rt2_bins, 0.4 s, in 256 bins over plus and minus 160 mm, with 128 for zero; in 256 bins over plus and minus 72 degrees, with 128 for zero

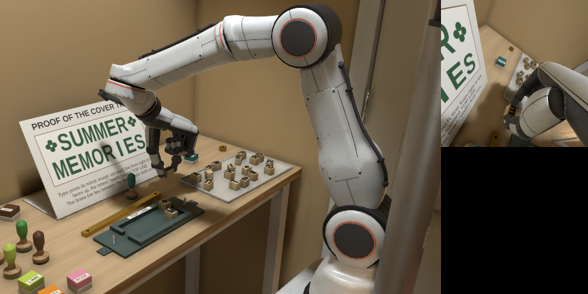R 599 -21 67, 1 -4 -100, 1 -100 4, 10, tips 22 43 176, 22 86 177, 9 63 90, -14 59 80, -31 60 73. Base. Camera -209 731 571, 60 -71 -37, -75 -66 5

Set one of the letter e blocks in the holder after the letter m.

0 95 161 130 128 129 182 255 128 128 128 128 128 128 128 128 128 127 129 127 128 128 128 128 128 128
